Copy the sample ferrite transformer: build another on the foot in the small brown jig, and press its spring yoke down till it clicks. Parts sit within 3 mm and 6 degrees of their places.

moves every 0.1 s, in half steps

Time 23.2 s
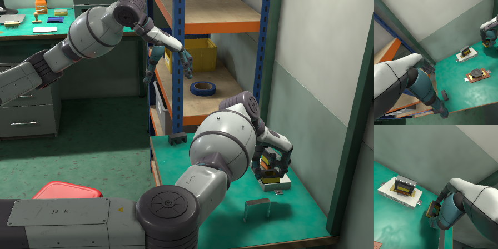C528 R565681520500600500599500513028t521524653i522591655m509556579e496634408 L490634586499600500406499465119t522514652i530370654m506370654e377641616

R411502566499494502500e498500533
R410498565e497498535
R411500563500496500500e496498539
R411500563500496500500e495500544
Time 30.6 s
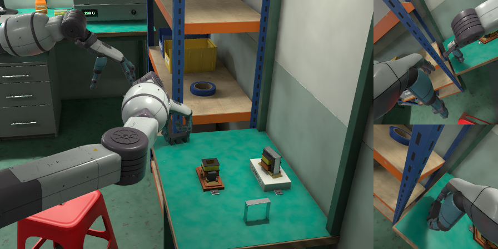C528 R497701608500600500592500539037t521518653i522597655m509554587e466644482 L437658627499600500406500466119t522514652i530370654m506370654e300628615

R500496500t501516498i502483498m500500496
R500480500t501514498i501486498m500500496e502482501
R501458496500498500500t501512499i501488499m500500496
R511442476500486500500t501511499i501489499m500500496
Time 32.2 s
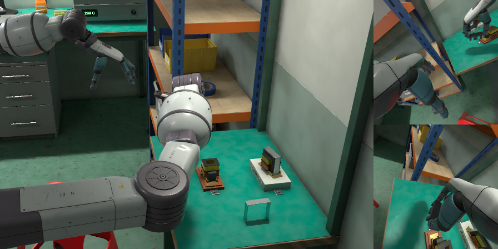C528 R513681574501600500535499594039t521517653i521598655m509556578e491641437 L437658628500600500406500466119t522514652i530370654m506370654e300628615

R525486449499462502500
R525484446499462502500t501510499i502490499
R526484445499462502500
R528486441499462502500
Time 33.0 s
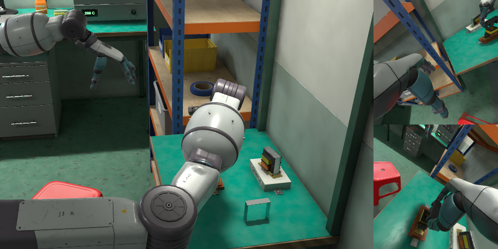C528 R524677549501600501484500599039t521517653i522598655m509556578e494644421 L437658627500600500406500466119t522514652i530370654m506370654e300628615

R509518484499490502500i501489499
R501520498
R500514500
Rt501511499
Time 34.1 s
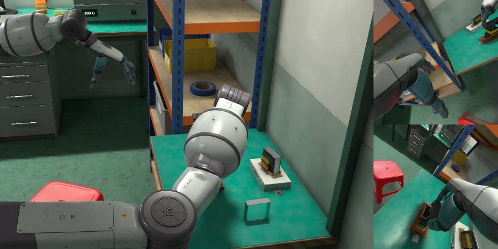C528 R525681549500600500482500598039t522517653i522598655m509556578e494647420 L437658628499600500406499466119t522514652i530370654m506370654e300628615

R499506502
R499508502
R502508501
R500512500
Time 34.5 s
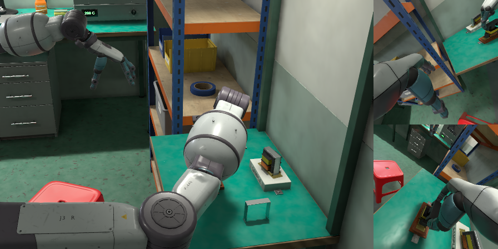C528 R525683549501600500481500598039t522517653i522598655m509556578e494648420 L437658628499600500406499466119t522514652i530370654m506370654e300628615

R500516500
R500522500
R500524500
R498522499
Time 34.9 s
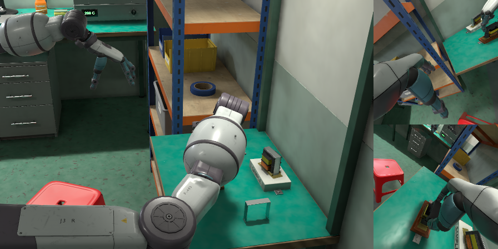C528 R525688549501600500481500598039t522517653i522598655m509556578e494650420 L437658628499600500406499466119t522514652i530370654m506370654e300628615

R498516499
R500508500
R500502500
hold
hold
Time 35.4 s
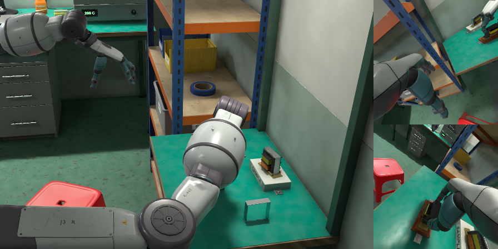C528 R525690549501600500481500598039t522517653i522598655m509556578e494652420 L437658628499600500406500466119t522514652i530370654m506370654e300628615

Rt500509499i500492499
Rt500503500i500497500
Rt500499500i501500500
Ri501500500
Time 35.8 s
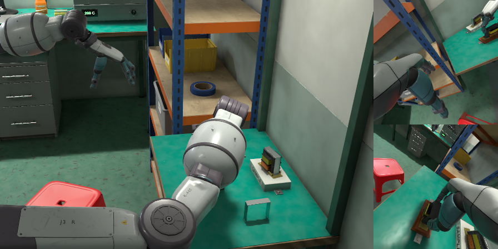C528 R525690549501600500481500598041t521516653i522599655m509556578e494652420 L437658628499600500406500466119t522514652i530370654m506370654e300628615

Rt500499500i500501500
Rt500499500
Rt500497500i500503500
Rt500494500i500506500m500499504
Ri500506500m500498508
Rm500498509
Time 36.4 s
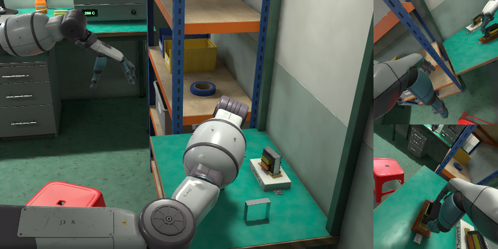C528 R525689549501600500481500598049t521511653i522605655m509554583e494652420 L437658628499600500406500466119t522514652i530370654m506370654e300628615

R500492500t500499500m500500508
R500472500t500496500i500504500m500501506e503478500
R505454494500504500500t500493500i500507500
R517448473500518500500m500500502
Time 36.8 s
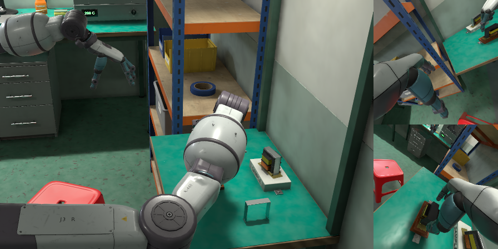C528 R525684548501600500482500598055t521506653i522610655m509555591e494648420 L437658628499600500406499466119t522514652i530370654m506370654e300628615

R528460456500528500500
R534474448500534500500m500500501
R532488449502538501500
R529496454502538501500e504486444
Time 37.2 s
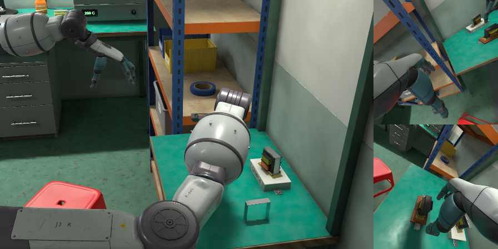C528 R531678539501600500506500600060t521503653i522613655m509554593e496645408 L437658627500600500406500466119t522514652i530370654m506370654e300628615

R526500457500538500500
R526498462500538500500
R526500462500538500500
R525500463502536501500
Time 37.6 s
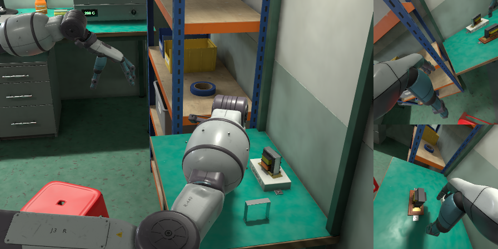C528 R537678530500600500534500594060t521503653i522613655m509554593e496642398 L437658628500600500406500466119t522514652i530370654m506370654e300628615

R526500462500536500500
R523500462499538502500e498486469
R522498464500538500500e499484472
R523500465500538500500e497488473
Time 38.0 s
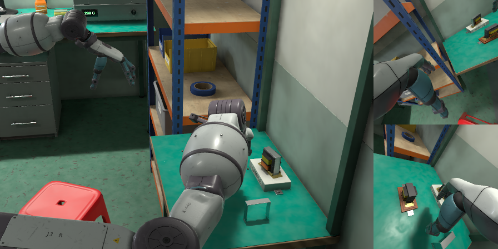C528 R542678522500600501558500581060t521503653i522613655m509554593e496640391 L437658628500600500406500466119t522514652i530370654m506370654e300628615

R525502463500538500500
R526500462499538502500
R524500461499536502500
R525500459498536499500
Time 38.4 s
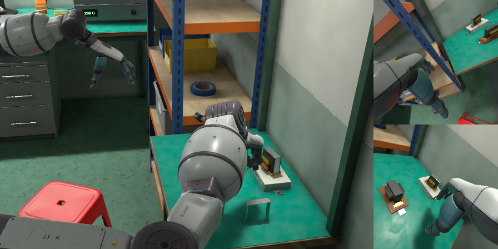C528 R547678514499600501578500562060t521503653i522613655m509554593e495639387 L437658628500600500406500466119t522514652i530370654m506370654e300628615

R528502459498538499500
R529502457500538500500e500488490
R530508455500538500500
R530516453497536500500
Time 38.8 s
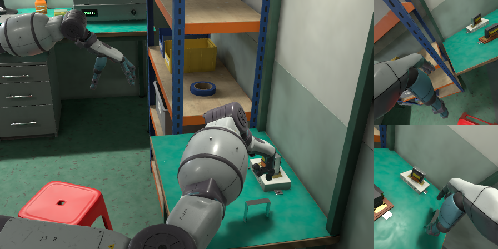C528 R554679505499600501592500538060t521503653i522613655m509554593e495638384 L437658628499600500406500466119t522514652i530370654m506370654e300628615

R525528459497530500500
R514534478500518500500
R505532494500508500500
R500518500
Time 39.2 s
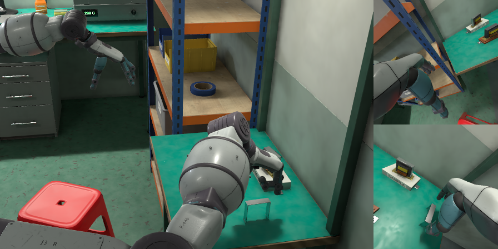C528 R557685499499600501597501524060t521503653i522613655m509555593e494641383 L437658628499600500406500466119t522514652i530370654m506370654e300628615

hold
R499500502
hold
hold
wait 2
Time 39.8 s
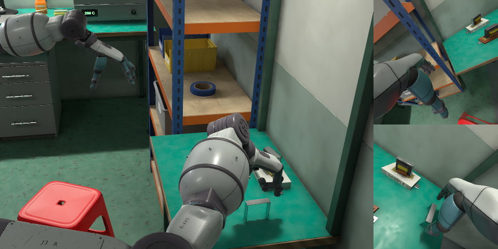C528 R557686499499600501597501524060t521503653i522613655m509555593e494641383 L437658628499600500406500466119t522514652i530370654m506370654e300628615

R499508502498502499500t500503500i500498500
R499518502497502500500t500507500i500494500
R499528502497500500500t500510500i500491500e501502506
R500530500t500511500i500490500
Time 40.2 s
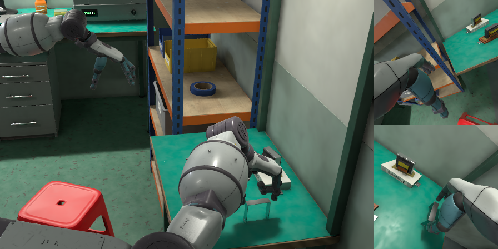C528 R557690500499600499597501523048t522511653i522605655m509555593e495642384 L437658628499600500406499466119t522514652i530370654m506370654e300628615

R500524500t500511500i500490500
R500516500t500503500i500495500
R500508500t500510499i501488499m500500498
Rt502525497i503475497m500499496
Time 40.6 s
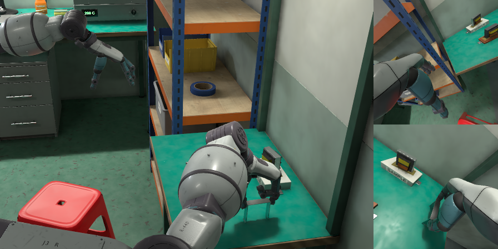C528 R557692500499600499597501523041t521516653i521600655m509555592e494643384 L437658628500600500406500466119t522514652i530370654m506370654e300628615

Rt503536493i505465493
Rm500500496
Rt503538492i505462492m500500496
Rm500500496
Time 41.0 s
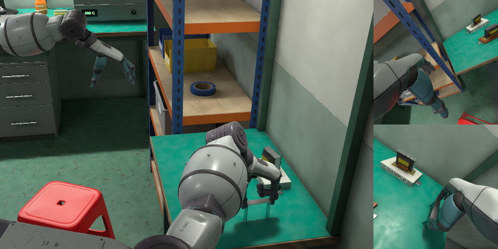C528 R557692499499600499597501523039t522517653i522600655m509554586e494643383 L437658628500600500406500466119t522514652i530370654m506370654e300628615

Rm500500496
hold
R499500502m500500496
R499482502
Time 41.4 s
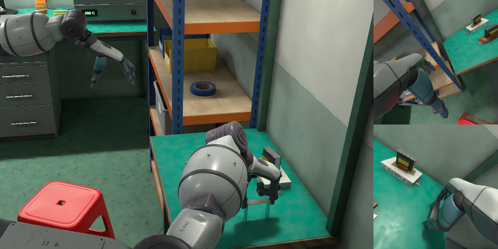C528 R556692500499600499597501523040t522517653i522600655m509554581e494643384 L437658628499600500406500466119t522514652i530370654m506370654e300628615

R499458502500498500500m500501497
R495434506500486500500
R489426514500474500500e501466496
R481438529500466500500e502470504
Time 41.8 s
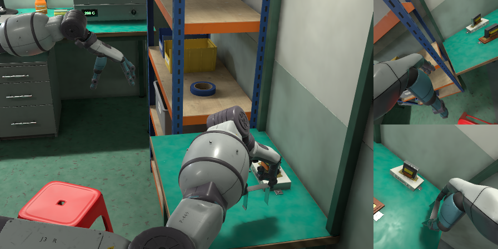C528 R555679502500600499594501535040t522517653i522600655m509555579e495639383 L437658628500600500406500466119t522514652i530370654m506370654e300628615

R476454539500462500500e503480512
R472474544500462500500e502492511
R474480543500462500500
R472484541502462501500
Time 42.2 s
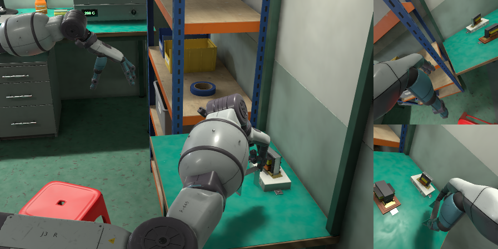C528 R549673511500600498580501560040t522517653i522600655m509555579e495635386 L437658628499600500406499466119t522514652i530370654m506370654e300628615

R473486540502462501500
R475488541502462501500
R475490541500462500500
R474492538500462500500
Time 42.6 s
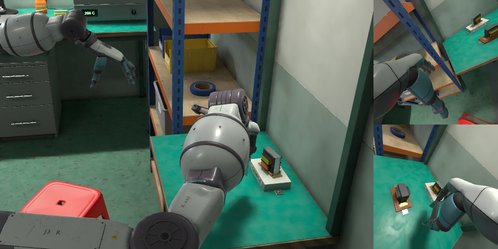C528 R544671519500600498560501580040t522517653i522600655m509555579e496636391 L437658628499600500406499466119t522514652i530370654m506370654e300628615

R474490538502462501500e502500524
R474490538502462501500
R476488539500462500500
R475490541500462500500
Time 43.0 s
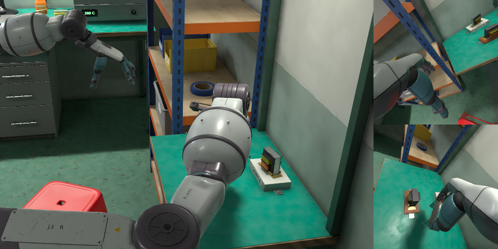C528 R538668528501600499535501594040t522517653i522600655m509555579e496637397 L437658627499600500406499466119t522514652i530370654m506370654e300628615

R475490541502464501500
R472490541502464501500
R471490543500462500500
R470488547500462500500e499496559
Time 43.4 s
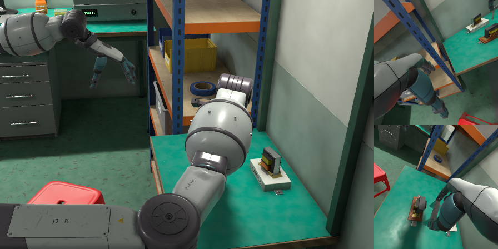C528 R532666537501600499508501600040t522517653i522600655m509555579e496638406 L437658627499600500406499466119t522514652i530370654m506370654e300628615

R469490552499464502500e495496561
R465494554500466500500e496496566
R465504554500468500500e492504564
R477514535500478500500e495506544
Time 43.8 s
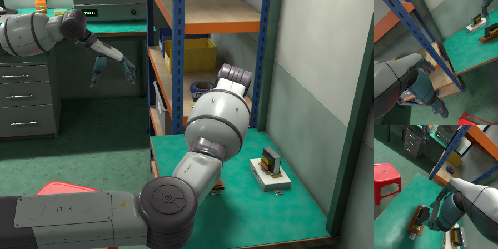C528 R525666548501600499484501599040t522517653i522600655m509555579e495638420 L437658628499600500406499466119t522514652i530370654m506370654e300628615

R492520514500490500500
R500518500500496500500
R501512498
hold
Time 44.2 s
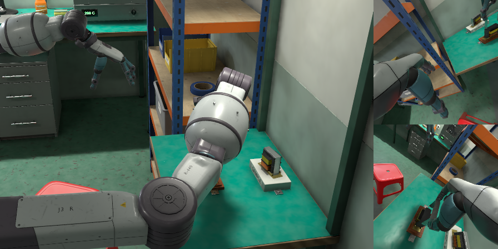C528 R525669548501600499481501598040t522517653i522600655m509555579e495640422 L437658627499600500406499466119t522514652i530370654m506370654e300628615

hold
R500500500
Rt504538492m500501499
hold
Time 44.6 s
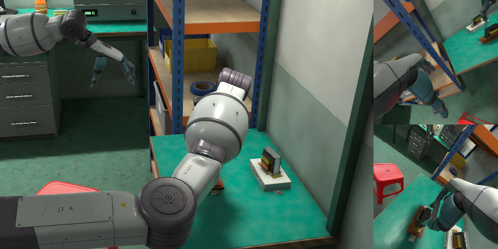C528 R525670549501600499481501598040t522517653i522600655m509556579e495640422 L437658628499600500406500466119t522514652i530370654m506370654e300628615

hold
hold
R502504501
R503506502
R503510502
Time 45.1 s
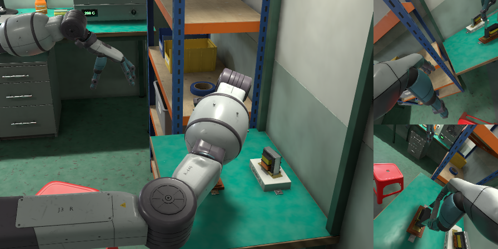C528 R525670549501600499481501598041t522517653i522600655m509556578e495640422 L437658628499600500406500466119t522514652i530370654m506370654e300628615

R500512500
R500518500
R500522500
R500534500
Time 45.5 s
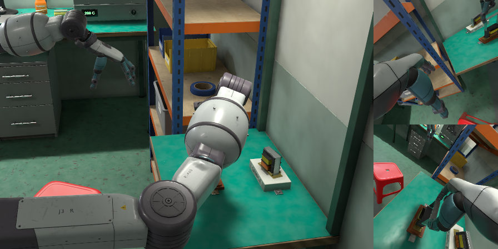C528 R525674549501600499481501598041t522517653i522600655m509556578e494642422 L437658628499600500406500466119t522514652i530370654m506370654e300628615

R500544500
R500550500
R500550500e500520497
R500544500
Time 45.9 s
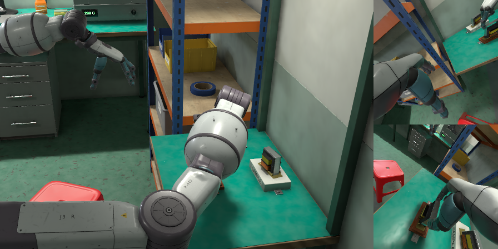C528 R525684549501600499481501598041t522517653i522599655m509556578e494648421 L437658628499600500406499466119t522514652i530370654m506370654e300628615

R500538500
R500532500
R500524500
R500530500
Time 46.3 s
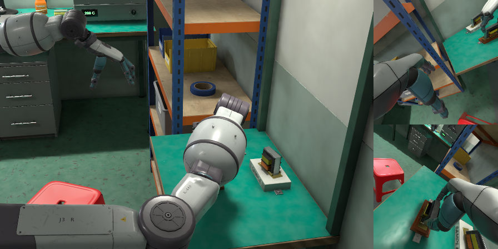C528 R525688549501600500481500598041t522517653i522599655m509556578e494650421 L436658627500600500406500466119t522514652i530370654m506370654e300628615

R502536501t502538492
R502538501
R502538501
hold
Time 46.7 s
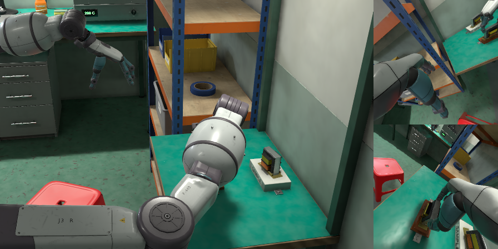C528 R525689549501600500481500598041t521517653i522599655m509556578e494651421 L436658627500600500406500466119t522514652i530370654m506370654e300628615

hold
R502520501t501519498i502481498
R502504501t500501500i500499500
R502502501t500499500i500501500
R502502501
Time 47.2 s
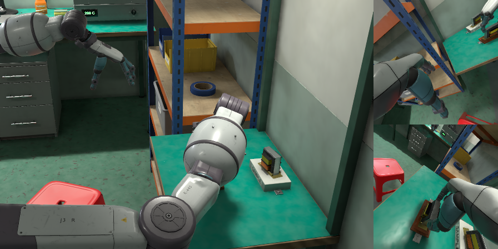C528 R525689549501600499481501598044t522514653i522601655m509556578e494651421 L437658628499600500406499466119t522514652i530370654m506370654e300628615

Rt500501500i500501500
Rt499500500
Rt499496500i500504500m500500501
R500494500t500496500m500499504
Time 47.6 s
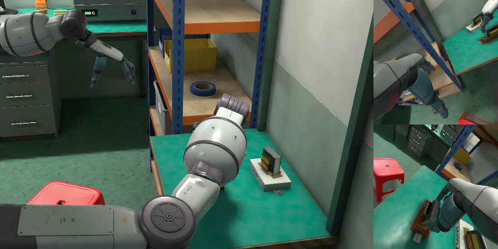C528 R525689549501600499481501598046t521513653i522603655m509556579e494651421 L437658628500600500406500466119t522514652i530370654m506370654e300628615

R500476500t500494500i500506500m500498508
R498452499t500493500i499507500m500498509e505468504
R495426494t500492500i499509500m500500507e507452500
R490412483t500491500i500510500m500500506
